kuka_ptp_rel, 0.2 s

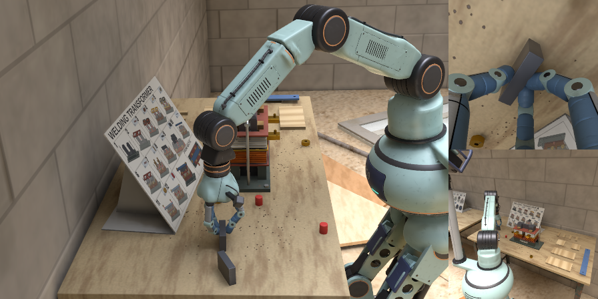R joints -27 49 70 -4 54 34, 544 285 42, 0 0 -100, 100 -9 0, 10, tips 0 -19 147, 7 7 143, -6 7 143. Torso joints 289. Base. Camera 632 1452 802, -8 -90 -43, -99 11 -4

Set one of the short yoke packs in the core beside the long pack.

PTP_REL {A1 0.08, A2 -0.64, A3 0.34, A4 0.03, A5 0.28, A6 -0.12}
GRIP(0.0)
